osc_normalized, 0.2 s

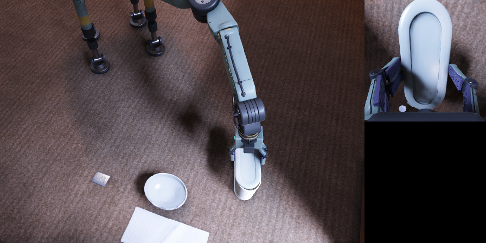R 893 207 145, 13 9 -99, -48 -87 -14, 86. Camera 1216 -161 1039, -51 21 -83, 40 92 -2

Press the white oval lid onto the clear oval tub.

[0.002, -0.003, -0.013, 0.000, 0.000, 0.000, -0.28]
